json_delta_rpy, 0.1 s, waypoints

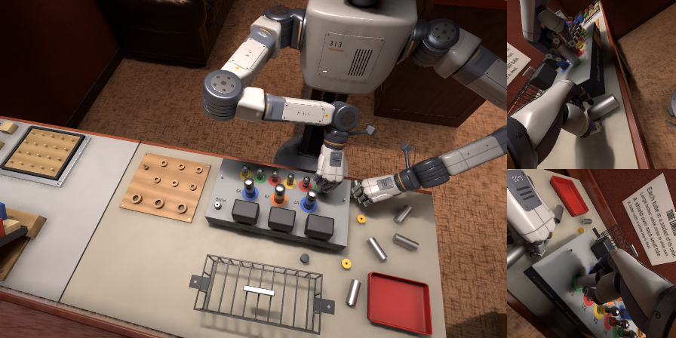R 454 -2 100, 9 -22 -97, 97 26 3, 12, tips 14 28 124, 15 65 124, 7 45 62, -10 43 56, -22 42 51. L 428 138 10, 5 -16 -99, -29 94 -17, 23, tips 15 -21 125, 15 -73 126, 6 -44 74, -10 -40 66, -21 -39 60. Base. Camera 837 -103 854, -45 -14 -88, -23 97 -4

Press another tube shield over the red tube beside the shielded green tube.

{"right": {"position": {"x": -0.8, "y": -0.3, "z": -1.5}, "rotation": {"roll": -0.3, "pitch": 0.4, "yaw": 0.1}, "grip": 0.00, "thumb": {"thumb_x": 1.8, "thumb_y": 11.5, "thumb_z": -3.6}, "index": {"index_x": 1.3, "index_y": -9.3, "index_z": -2.4}, "middle": {"middle_x": -0.1, "middle_y": 0.0, "middle_z": 1.3}, "ring": {"ring_x": -0.2, "ring_y": 0.3, "ring_z": -0.2}, "little": {"little_x": 0.5, "little_y": -0.4, "little_z": 0.6}}, "left": {"position": {"x": 0.0, "y": 0.0, "z": 1.7}, "rotation": {"roll": -0.2, "pitch": -0.7, "yaw": 0.0}, "grip": 0.23, "thumb": {"thumb_x": -0.1, "thumb_y": 0.3, "thumb_z": 0.0}, "index": {"index_x": -0.2, "index_y": -0.1, "index_z": 0.0}, "middle": {"middle_x": -0.2, "middle_y": -0.5, "middle_z": -0.2}, "ring": {"ring_x": 0.0, "ring_y": 0.0, "ring_z": 0.2}, "little": {"little_x": 0.1, "little_y": -0.2, "little_z": 0.1}}, "base": {"forward": -0.1, "left": 0.0, "turn_left": 0.0}}
